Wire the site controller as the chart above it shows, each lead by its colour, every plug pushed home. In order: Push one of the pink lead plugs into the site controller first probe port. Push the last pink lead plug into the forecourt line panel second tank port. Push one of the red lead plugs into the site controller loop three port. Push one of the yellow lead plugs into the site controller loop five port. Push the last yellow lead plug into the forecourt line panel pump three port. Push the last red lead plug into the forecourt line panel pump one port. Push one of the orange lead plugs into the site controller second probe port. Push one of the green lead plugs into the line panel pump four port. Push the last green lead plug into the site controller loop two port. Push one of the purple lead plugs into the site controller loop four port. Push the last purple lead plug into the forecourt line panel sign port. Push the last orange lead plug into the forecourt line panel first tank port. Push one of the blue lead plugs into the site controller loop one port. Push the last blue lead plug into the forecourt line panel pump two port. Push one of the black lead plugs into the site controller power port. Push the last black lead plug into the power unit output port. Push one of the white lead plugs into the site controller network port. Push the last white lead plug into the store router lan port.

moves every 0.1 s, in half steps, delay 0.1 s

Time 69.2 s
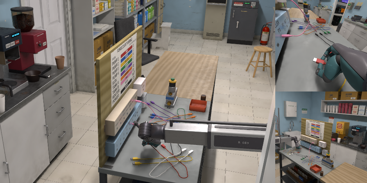C523 R520743642470588536580503560000t518535604i519559604m507532572r492528565l483530557e539698599

Ri502491495m500501498r500500497l500501500
hold
R498496500500496500500
R492480498502484502500
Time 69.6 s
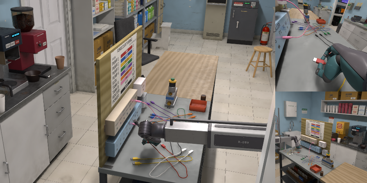C523 R519743642470588536580503560000t518535604i519559604m507532570r492528564l483531556e539698599

R486464499501470504500
R474470497501464504500
R463486492501462504500t501509494i502490494
R455502491501462504500t501511493i502488493
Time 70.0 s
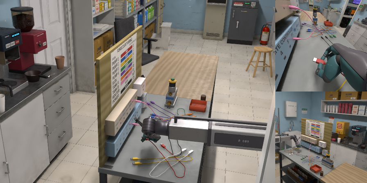C523 R515737641460587529564504577000t518535604i519559604m507532570r492528564l483531556e544693597

R453510492501464506500t501513492i502487492
R452512494501462506500t501515490i501485490
R451508498501464506500t501517489i502484489
R452508506499476506500t502518487i504483487
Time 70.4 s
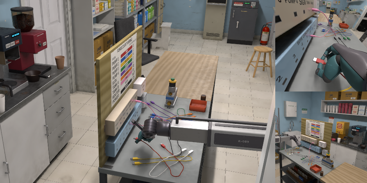C523 R504739638450585517540505592000t518535604i519559604m507532570r492528564l483531556e545695598

R454508513499486504500
R469506510t502517489i503485490
R489504506500498500500t502515490i503486491
Rt501510493i502491495l501500500
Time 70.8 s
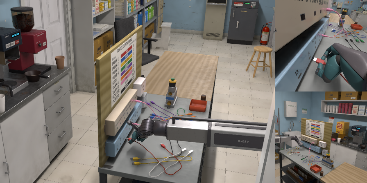C523 R496740640447584512531506595000t518535604i519558603m507532570r492528564l483531556e541696600

R500500502t501508494i502492496
Ri501492496
hold
hold
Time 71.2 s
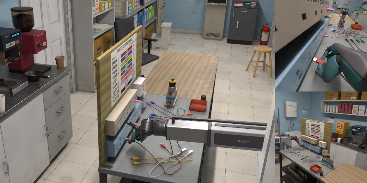C523 R496740640447584512531506595000t519535604i519559604m507532570r492528563l483531556e541696601

hold
R493498505495498493500
R488496508491498486500
R488498508492498488500
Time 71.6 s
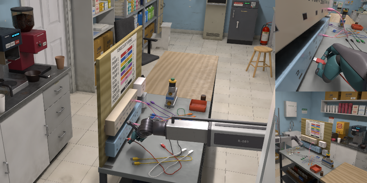C523 R495740640450586509530507595000t519535604i519559604m507532570r492528563l483531556e537694603

R489498504
R491498502496500501500
R493500503493500503500
R495500503504500499500
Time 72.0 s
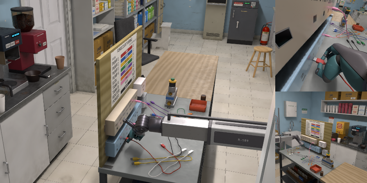C523 R493740641453588505530510595000t519535604i519559604m507532570r492528563l483531556e535693605

R495500503517500495500
R493502503509500498500t500509494i502490494l500500501
R495500503493500503500t501511493i503488493
Rt501513492i503487491
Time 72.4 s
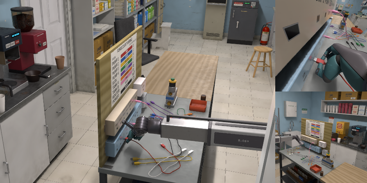C523 R492740641454588510530505595000t518536604i519559604m507532570r492528563l483531556e534694603

Rt502514491i502485490
Rt502516490i500484489l501500501
Ri502485490
Rt503516489
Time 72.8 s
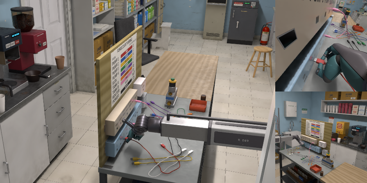C523 R492739641453588508530508595000t518536604i519559604m507532570r492528563l483531556e534694604

R498502502t503519487i504482488
R494502501499502504500i503482487
R489500502501504506500
R485500503502504509500
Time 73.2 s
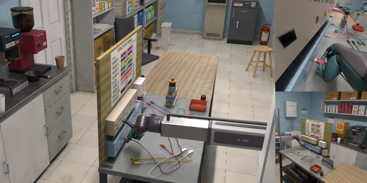C523 R492739641451587508531508595000t518536604i519559604m507532570r492528563l483531556e534694603

R485502503504504511500
R483502503503504513500
R481502504503506513500
R479502504505506513500
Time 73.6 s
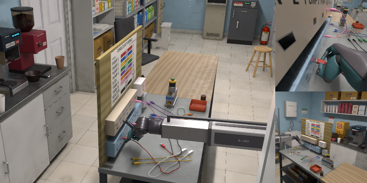C523 R490739642445582512534509594000t516536604i519559604m507532570r492528563l483531556e535696602

R481504504505506513500
R483502503
Rt505519488i504480486
hold
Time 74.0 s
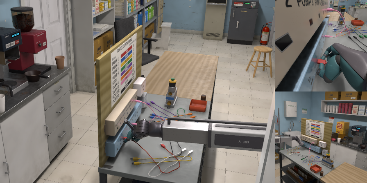C523 R488739642439578516536509593000t514537603i519560604m507532570r492528563l483531556e535698601

hold
R494504501500494500500t506516490i504482488m500500502r499501501l500500502
R500504500502488500500t505507496i502492495m500500506r499501505
R500502500t503496499i499504500m499502513r499502512l500499509
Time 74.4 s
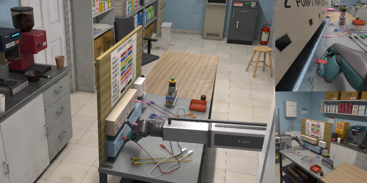C523 R489739642438577514532509594000t515536604i519560604m507532572r492529565l483531557e538698602

R498502502500498498500t502492501i499509501m499502509l500501512
R498502502t501491502i498509501m500503509r500502506
Rt501493502m500503507r500501504
Rt500497500i499502501m500502506r500501504
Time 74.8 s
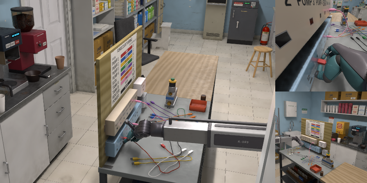C523 R489739642438577514531508595009t517528605i518569605m507535583r492531576l482532568e538698602

Rm499502505r499501504l500501502
R502500500i500499500m499502505l500501502
R517482497m500503506
R537466489500498500500l500500501
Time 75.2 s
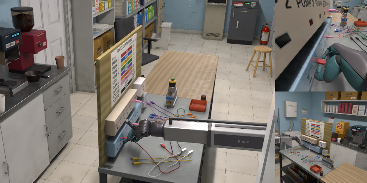C523 R490737641438578514531508595011t517527604i517569605m506537588r491532580l482533570e539697601

R552474466499488494500m500501500r500500499
R559496441501476488500m500499498r501499498
R554514428501468484500m500499497
R547526422501466484500m500499498
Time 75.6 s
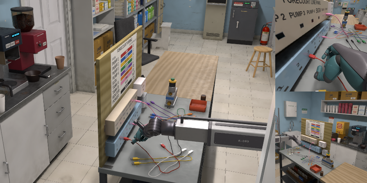C523 R503736629443582505516506599011t517527604i518569605m506537588r491531579l482532571e554694594

R544532419503468484500r500500499
R538536426503470484500
R514542454502478488500
R493542486499490494500
